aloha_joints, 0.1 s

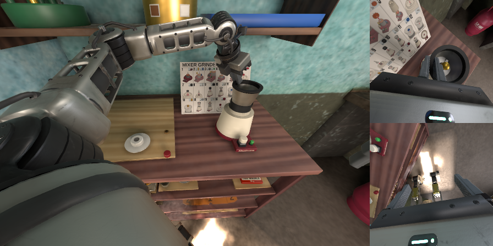R joints 119 42 -94 110 -64 97 -111, 376 -146 257, 0 0 -100, 0 -100 0, 110. L joints 106 49 -94 91 -97 64 30, 598 218 242, 59 -17 -79, -28 -96 0, 11. Torso joints 376. Head 42 42. Camera 102 55 436, 56 50 -66, 66 -75 0
[1.848, 0.852, -1.646, 1.591, -1.691, 1.113, 0.518, 0.10, 2.080, 0.725, -1.647, 1.913, -1.123, 1.688, -1.940, 1.00, 0.376, 0.725, 0.725]

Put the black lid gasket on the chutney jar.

[1.845, 0.849, -1.650, 1.590, -1.691, 1.120, 0.515, 0.00, 2.080, 0.723, -1.647, 1.911, -1.122, 1.689, -1.940, 1.00, 0.375, 0.722, 0.725]
